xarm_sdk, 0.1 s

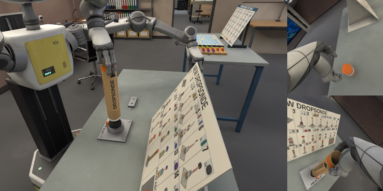R 543 -74 316, 0 0 -100, 72 -69 1, 50, tips 13 16 134, 26 82 135, 8 83 136, -11 47 60. L 777 454 135, 1 0 -100, -72 69 0, 62, tips 12 -12 133, 26 -90 135, 7 -90 136, -11 -43 71. Base. Camera 933 -574 566, -37 77 -52, 90 43 -1
right.set_servo_cartesian([543.0, -73.5, 316.4, 179.6, 0.0, 46.3])
right.set_gripper_position(413)
right.move_thumb(12.9, 15.6, 133.8)
right.move_index(25.7, 82.0, 135.2)
right.move_middle(7.6, 82.6, 135.6)
right.move_ring(-10.8, 46.6, 60.3)
left.set_servo_cartesian([777.4, 454.3, 134.5, -179.9, 0.3, -133.7])
left.set_gripper_position(510)
left.move_thumb(12.3, -11.8, 133.5)
left.move_index(25.9, -90.2, 135.3)
left.move_middle(6.8, -90.4, 135.5)
left.move_ring(-10.7, -43.2, 70.9)
base.move(0.0, 0.0, 0.0)

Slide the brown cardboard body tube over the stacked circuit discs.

right.set_servo_cartesian([542.6, -73.8, 310.5, 179.6, 0.0, 46.3])
right.set_gripper_position(289)
right.move_thumb(10.9, 38.8, 129.7)
right.move_index(24.7, 69.8, 133.1)
right.move_middle(7.4, 72.3, 133.3)
right.move_ring(-10.7, 46.7, 60.4)
left.set_servo_cartesian([777.4, 454.1, 134.5, -179.9, 0.3, -133.7])
left.set_gripper_position(514)
left.move_thumb(12.1, -11.7, 133.5)
left.move_index(25.9, -90.4, 135.3)
left.move_middle(6.8, -91.0, 135.5)
left.move_ring(-10.7, -43.2, 71.0)
